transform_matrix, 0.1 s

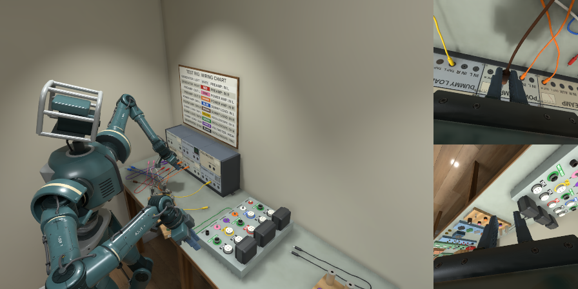R 483 -221 1065, 49 9 -87, -17 99 0, 29. L 299 492 940, 36 33 -87, -66 75 1, 13. Base. Camera 579 -894 1779, -2 90 -44, 100 1 -2
right matrix: -0.856 -0.173 0.487 0.483 -0.150 0.985 0.085 -0.221 -0.495 0.000 -0.869 1.065; gripper: 0.029
left matrix: -0.659 -0.659 0.362 0.299 -0.572 0.752 0.328 0.492 -0.489 0.009 -0.872 0.940; gripper: 0.013
base: 0.000 0.000 0.000

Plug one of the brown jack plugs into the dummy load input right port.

right matrix: -0.856 -0.173 0.487 0.483 -0.150 0.985 0.085 -0.221 -0.494 0.000 -0.869 1.065
left matrix: -0.670 -0.652 0.355 0.343 -0.578 0.758 0.303 0.468 -0.467 -0.002 -0.884 0.931; gripper: 0.000
